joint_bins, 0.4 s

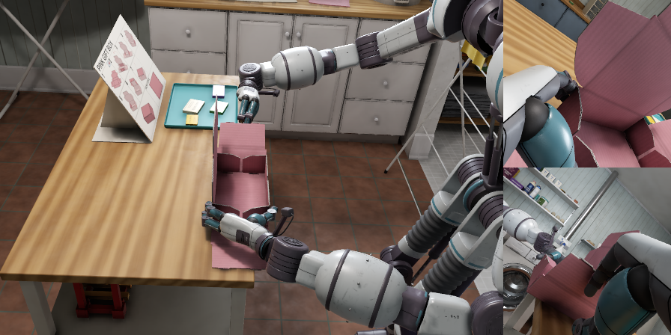R joints 31 50 -31 81 142 -69 -103, 603 -261 908, 15 73 -67, 4 67 74, 20, tips 21 30 153, 23 86 155, 9 54 92. L joints 20 37 -27 99 95 -32 19, 613 82 890, -6 -95 -31, -100 5 6, 119, tips 20 28 143, 31 -142 143, 7 -143 147. Torso joints 550. Base. Camera 647 1052 1772, -4 -79 -61, -100 1 6

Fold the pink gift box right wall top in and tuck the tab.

132 129 123 147 116 146 145 44 128 128 128 128 128 128 128 128 128 128 128 128 128 128 128 128 255 128 128 128 128 129 128 128 128 128 128 128 128 128
